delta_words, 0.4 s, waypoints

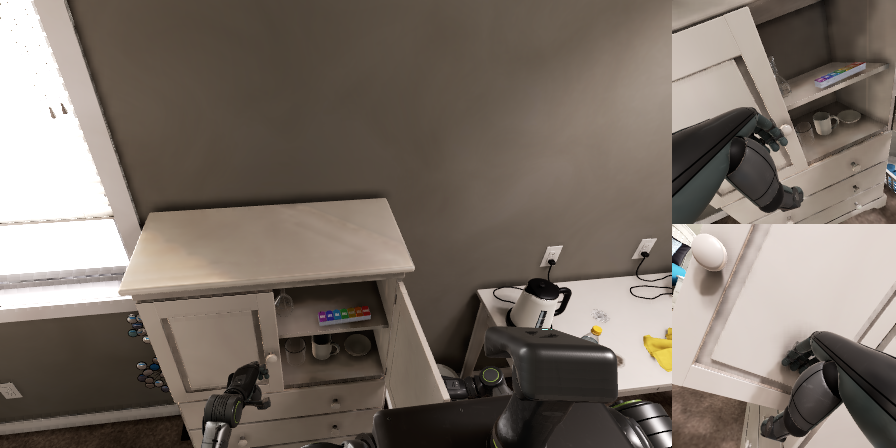R 302 1309 744, -49 87 -7, -87 -48 10, 89, tips 18 2 148, 25 108 149, 4 110 149, -15 110 145, -32 108 129. L -206 1147 715, 26 93 25, 12 22 -97, 69, tips 18 -12 148, 25 -99 149, 5 -99 149, -15 -99 144, -33 -102 130. Camera 2140, 1 59 81, 100 -1 0

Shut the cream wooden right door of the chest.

R left 64 down 1 near 1 tipaway 1 tipleft 1 open 1t500500500i500502500m500500500r500500500l499504499 L left 1 open 1t500500500i500500500m500500500r500501500l500500500
